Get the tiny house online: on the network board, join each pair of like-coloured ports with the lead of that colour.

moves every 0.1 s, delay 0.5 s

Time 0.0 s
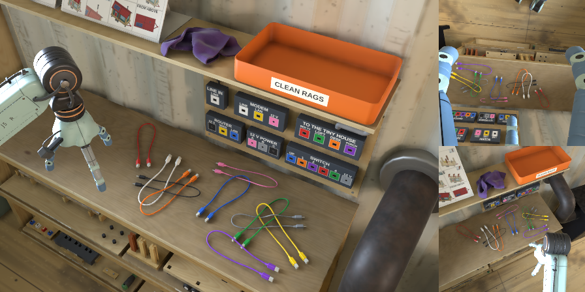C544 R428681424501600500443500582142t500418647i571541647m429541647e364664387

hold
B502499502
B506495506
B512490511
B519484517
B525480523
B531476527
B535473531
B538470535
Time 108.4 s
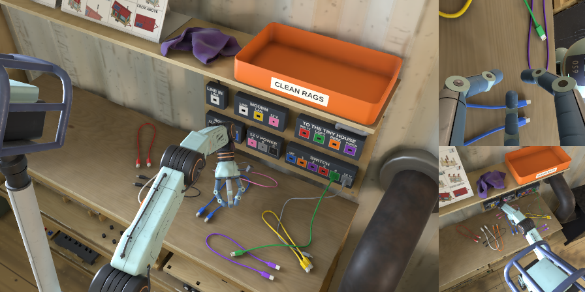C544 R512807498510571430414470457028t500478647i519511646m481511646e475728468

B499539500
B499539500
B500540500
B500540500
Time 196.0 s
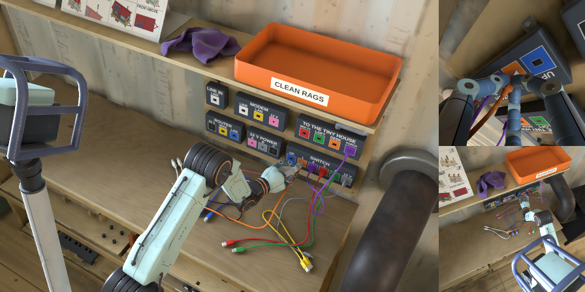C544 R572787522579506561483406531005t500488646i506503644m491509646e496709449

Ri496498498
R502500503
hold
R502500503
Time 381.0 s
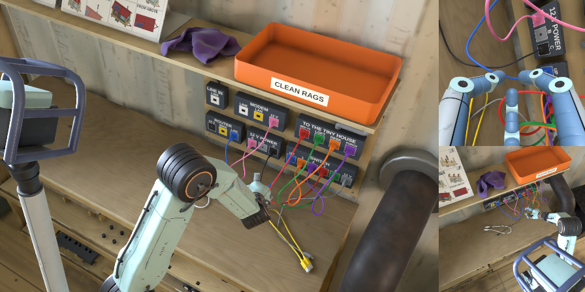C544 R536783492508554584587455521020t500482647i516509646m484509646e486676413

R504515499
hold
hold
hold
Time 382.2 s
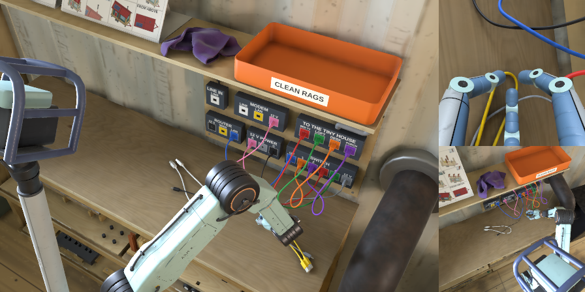C544 R547813492490564576586467539020t500482647i516509646m484509646e511699422

R500502500m498499501
Rt500499500
Rt500504500i496498500m502497501
R500503500
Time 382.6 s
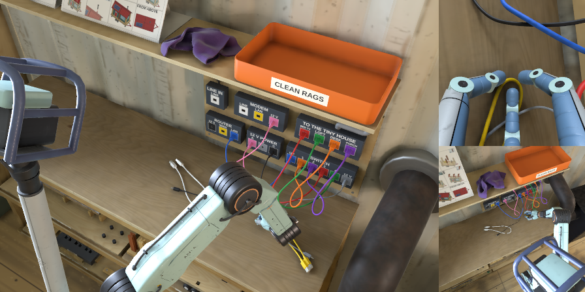C544 R547818495490563577586467539019t500482646i516509646m486510646e513705426

R500505500i496498500
Rt500504500i496497500m503497500
R500505500t500503501i496498500m502496501
Rt500503501i496497500m502496501
R500505500t500502501i496497500m502496501
Rt500503501i496497500m503495500
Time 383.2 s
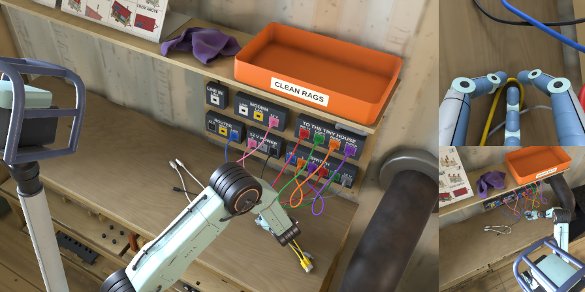C544 R547818495490563577586467539014t500486646i514508646m488509646e513705426

R501506501t500503501i495497500m504495500
Rt500504500i495497499m500497499
Rt500499500i493496499
R501504502i493496498
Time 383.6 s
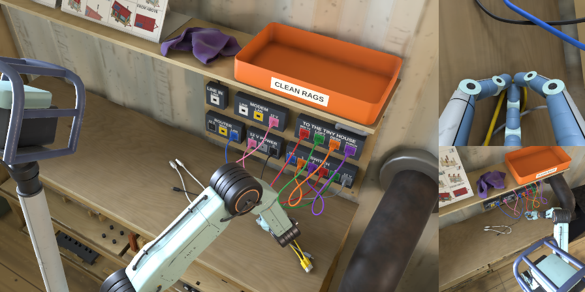C544 R547819495490563577586467539003t500492646i510506647m493507647e514705426

R501502502t500504498i492495495m507492496
R501500501t500511495i485491489m515488491
R500497501t500518490i478487482m522484484
R500494501t500519489i477487481m523484482
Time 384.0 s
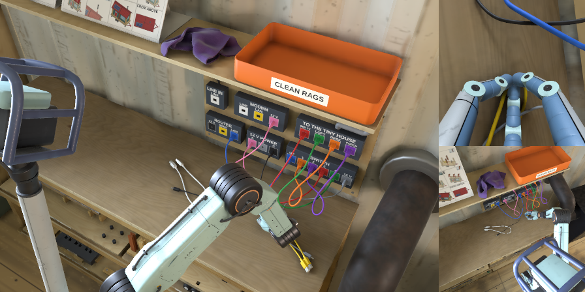C544 R547819495490563577586467539000t500494647i508504648m494507648e514706426

R500492500t500513493i483491488m516487488
Rt500509496i488494493m511491493
hold
hold
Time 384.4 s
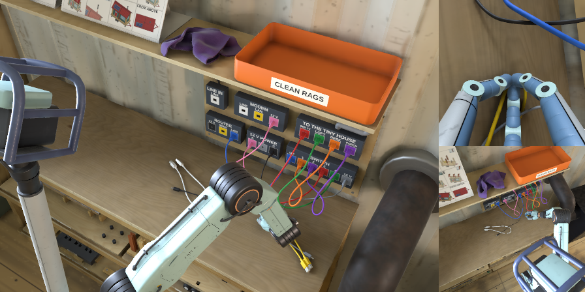C544 R547819495490563577586467539000t500493647i506503648m494507648e514705426

hold
R497493500i487493492m511490492
R493486498
R489486490
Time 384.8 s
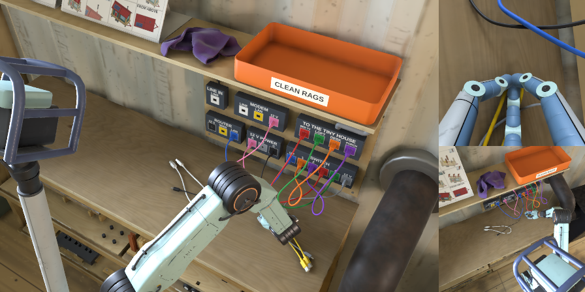C544 R547816495490564577586467539000t500494647i506503648m495506647e513703425

R485489481
R479489472
R475486467t500510495i486492491m512490491
R475477467
R476469469t500512494i484491490m514488490
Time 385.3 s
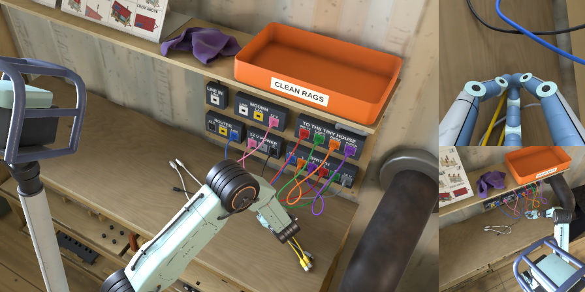C544 R546813495490564577586467539000t500494647i506503648m495506648e511701424

R478463471t500513492i482490487m516487488
R481460474t500515491i480489485m518486486
R482455479t500516490i478488484m520485484
R483453484t500518489i476487482m522484482
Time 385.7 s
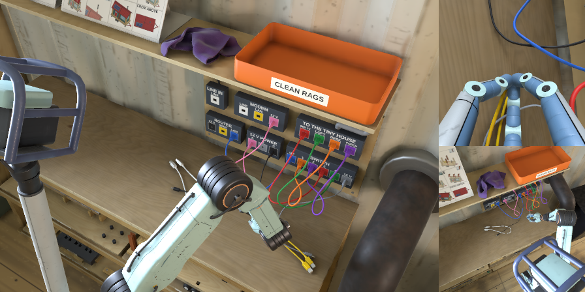C544 R537808484490563577586466539000t500494647i506503648m495506648e506692419

R484452488
R485451491
R486451494
R486450496
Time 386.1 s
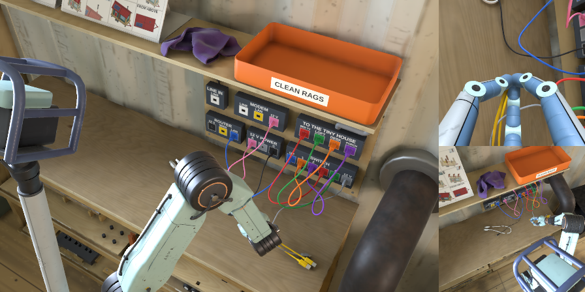C544 R527793471491563577586466538000t500494647i506503648m495506647e493678408

R487449498
R488450500
R490454503
R492460505
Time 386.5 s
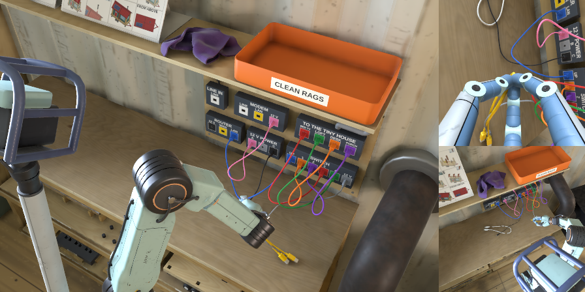C544 R520772465491564577586466539000t500495646i506503647m496506647e472667398

R495471505
R497482504
R499492502
R500498501
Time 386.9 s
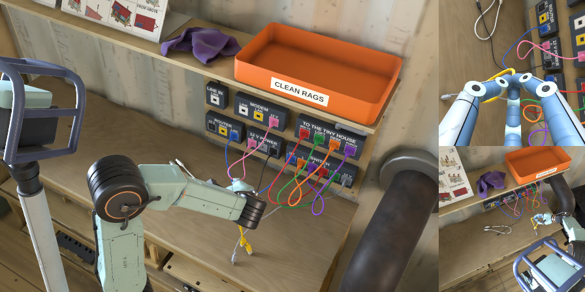C544 R514750463491564576586467539000t500495646i506503647m496506647e453663389

hold
hold
hold
hold
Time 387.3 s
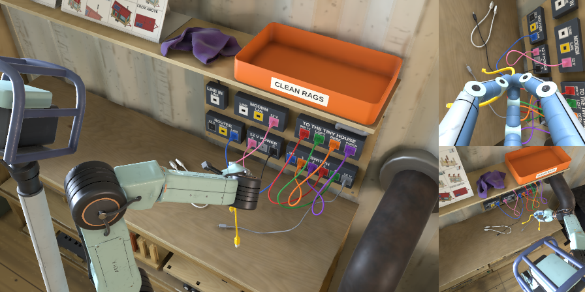C544 R511736465490564576586467539000t500495646i506503647m496506647e445662386

hold
hold
hold
hold
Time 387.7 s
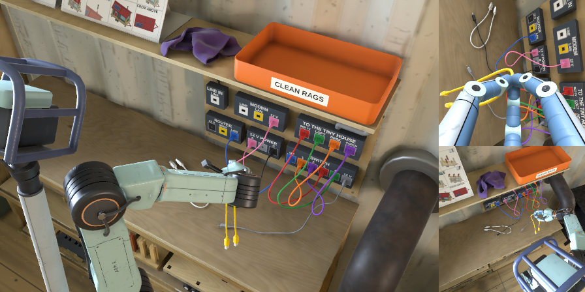C544 R511736465490564576586467539000t500495646i506503647m496506647e445662386

hold
hold
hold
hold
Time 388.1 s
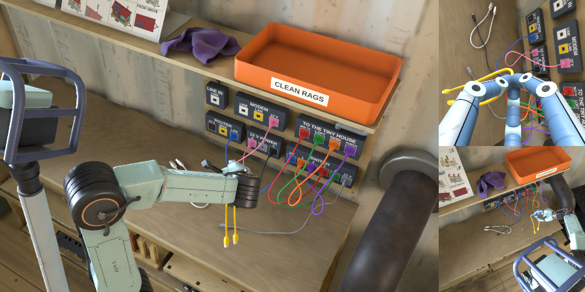C544 R511736465490564576586467539000t500495646i506503647m496506647e445662386

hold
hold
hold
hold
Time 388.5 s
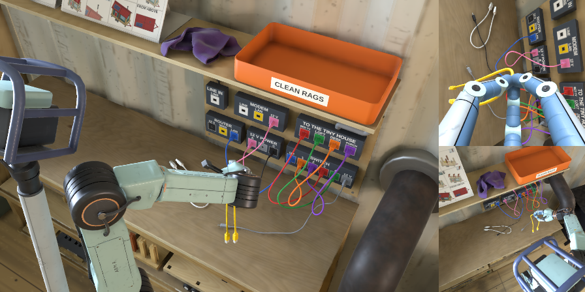C544 R511736465490564576586467539000t500495646i506503647m496506647e445662386

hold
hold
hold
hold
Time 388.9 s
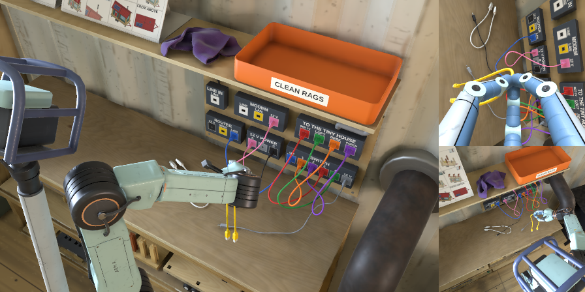C544 R511736465490564576586467539000t500495646i506503647m496506647e445662386

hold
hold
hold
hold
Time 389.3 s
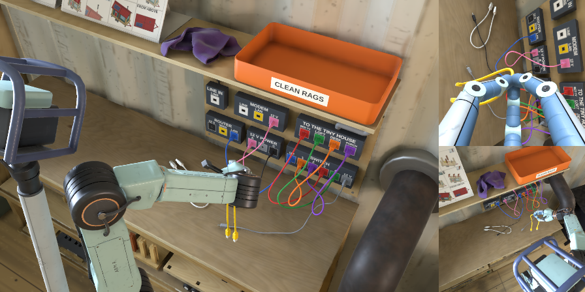C544 R511736465490564576586467539000t500495646i506503647m496506647e445662386

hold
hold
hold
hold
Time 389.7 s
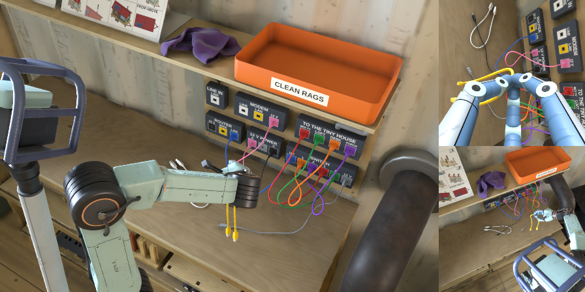C544 R511736465490564576586467539000t500495646i506503647m496506647e445662386

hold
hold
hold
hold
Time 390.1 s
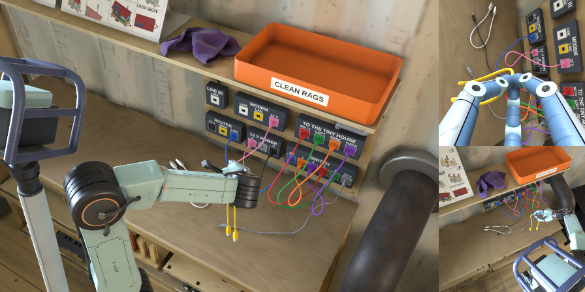C544 R511736465490564576586467539000t500495646i506503647m496506647e445662386

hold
R501506500500501500500
R502513499500502500500
R503517498500503500500
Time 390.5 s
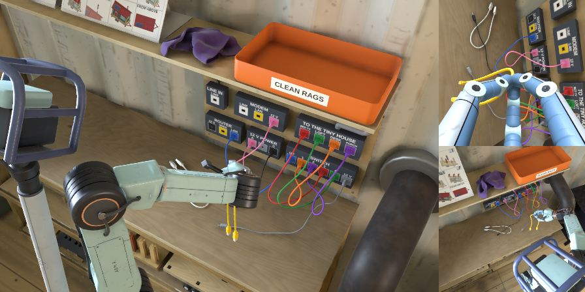C544 R511736465490564576586467539000t500495646i506503647m496506647e445662386

R504519498500504500500
R505524497500505500500t500515491i479489485m519486486
R507529495500505500500t500510495i486492491m513490491
R512536491500507500500t500508496i488493493m510491493
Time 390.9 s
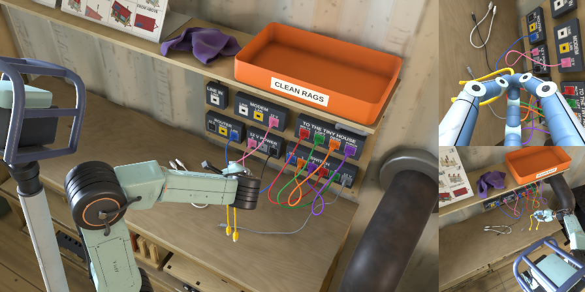C544 R512738465491564577586467538000t500495646i506503647m496506647e445662386

R516542488500508500500
R518542486500509500500t500510495i486493491m512490492
R521542484499509500500t500512494i484492489m514489490
R522541482499509500500t500510495i486493491m512490492
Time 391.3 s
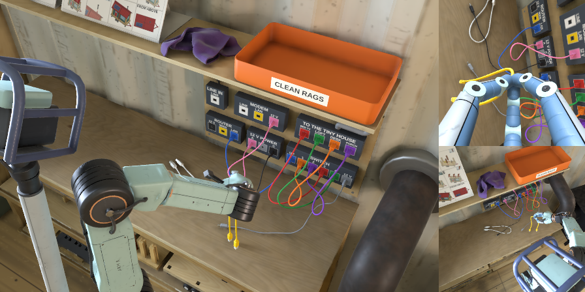C544 R514747464495563577589467532000t500494646i506503648m496506647e448662387

R522541482500509500500t500511494i484491490m514489490
R523540482500509500500t500513492i482490487m516488488
R524539481499509500500t500515491i480489486m518486486
R524538481499507499500t500516490i478488484m520485484
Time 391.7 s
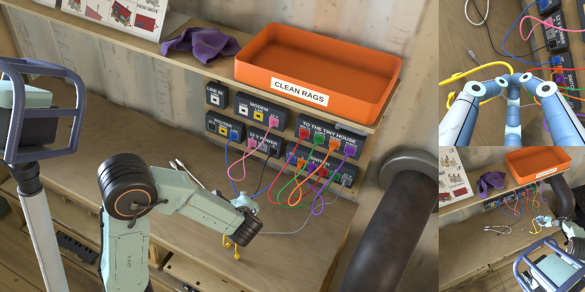C544 R521765459504563578592467521000t500494647i507503648m495506647e459663392

R525537481499505499500t500518489i476487482m522484482
R526538480
R526538480500501500500
R525537481t500516490i478488484m520486484
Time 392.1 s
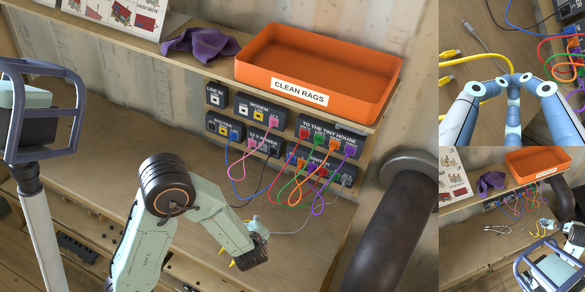C544 R532783451514563576594468509000t500494647i506503647m496506647e477668397

R525536481t500514492i480489487m518487487
R522532483t500513493i482491488m516488488
R517525486t500508496i487494493m510491493
R511516491
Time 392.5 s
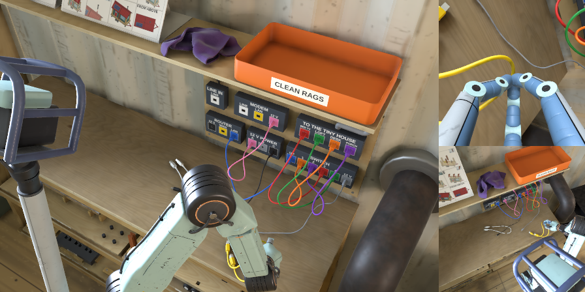C544 R543800442519563575594467504000t500494647i506503647m496506647e498678398

R506509495i487494492
hold
R501500500t500509495
hold
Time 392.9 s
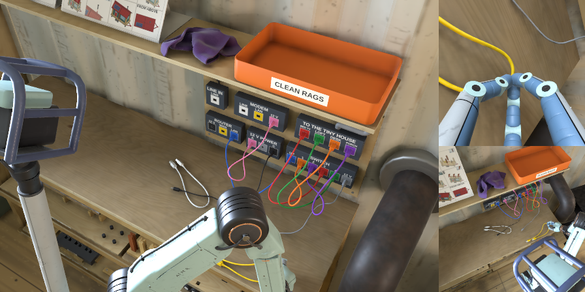C544 R554815435519563575594467504000t500494647i506503648m496506647e516691394

hold
hold
hold
hold
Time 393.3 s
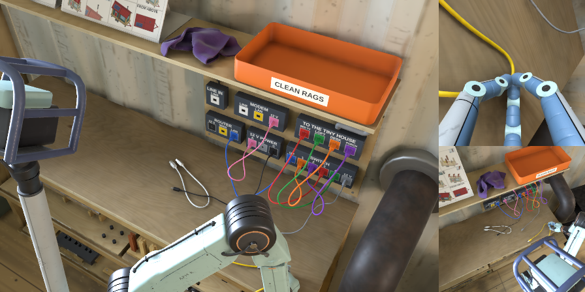C544 R556818433519563575594467504000t500494647i507503648m496506647e520696392

hold
hold
hold
hold
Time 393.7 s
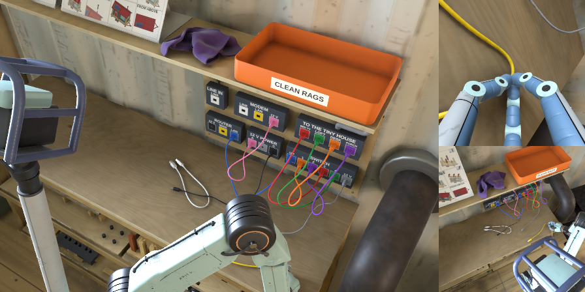C544 R556818433519563575594467504000t500494647i507503648m496505647e520696392

hold
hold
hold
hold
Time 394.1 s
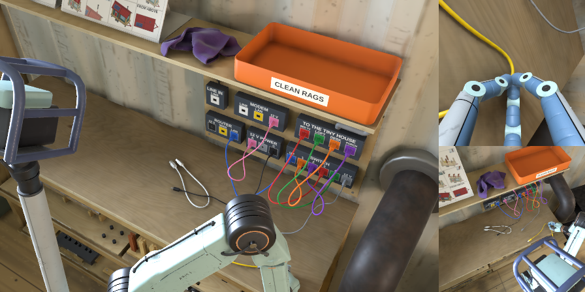C544 R556818433519563575594467504000t500494647i507503648m495505647e520695392

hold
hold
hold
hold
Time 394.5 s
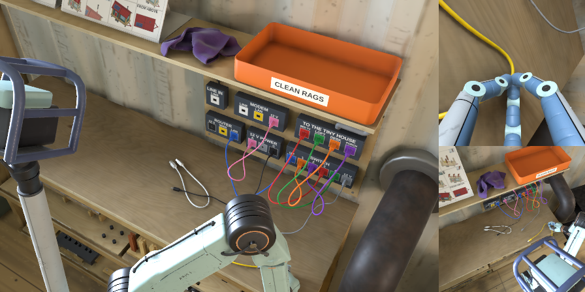C544 R556818433519563575594467504000t500494647i507503648m495505647e520695392

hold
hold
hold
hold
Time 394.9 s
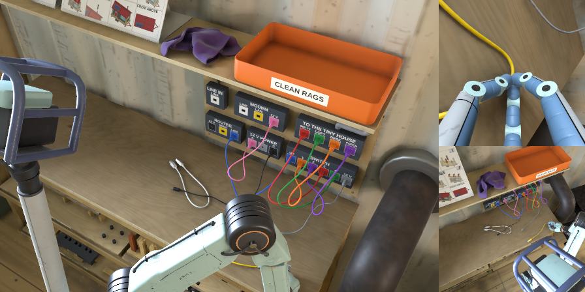C544 R556818433519563575594467504000t500494647i507503648m495505647e520695392

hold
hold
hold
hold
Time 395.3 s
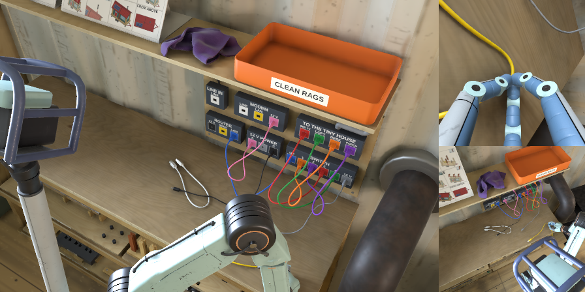C544 R556818433519563575594467504000t500494647i507503648m495505647e520695392

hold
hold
R503498503500502500500
R508496506501504500500
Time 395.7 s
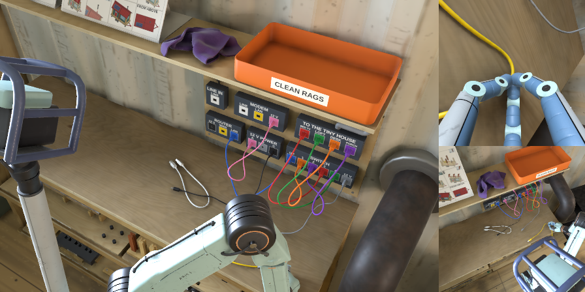C544 R556818433519563575594467504000t500494647i507503648m495505647e520695392

R511494508501505500500
R514493508500506500500
R519492511500508500500
R524494515500509500500
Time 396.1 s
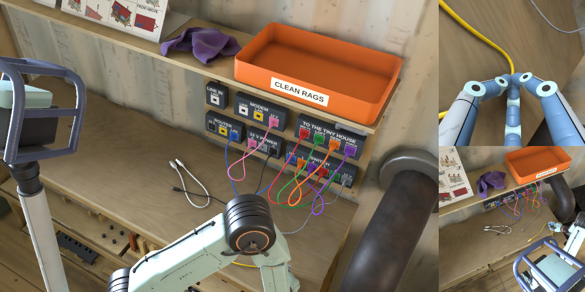C544 R556818433519563575594467503000t500494647i507503648m495505647e520695392

R529499519500509500500
R530504520500507500500
R527508518500504500500t500510495i486493491m512490492
R522510514t500512494i484492490m514489490
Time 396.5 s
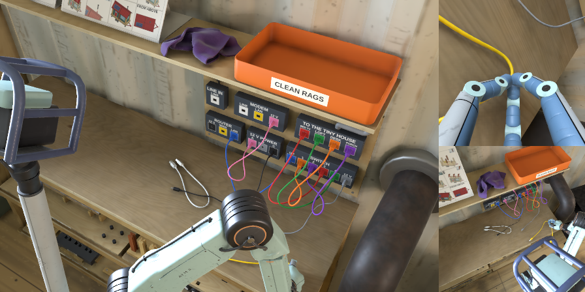C544 R562815436525563573594467495000t500494647i507503648m495505647e518694395

R514507508t500514492i482491487m516488488
R507503504t500509495i487494492m511491492
hold
hold
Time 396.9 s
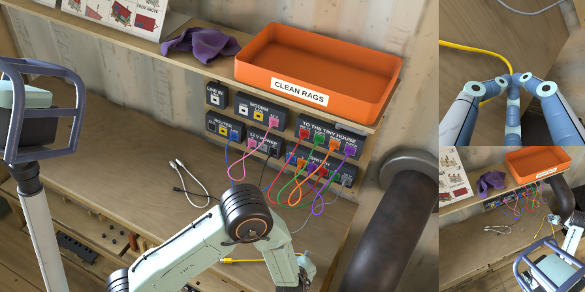C544 R574815445533563570593468485000t500494647i507503648m495505647e518696400

hold
hold
hold
R500502500t500507496i489495493m509492494
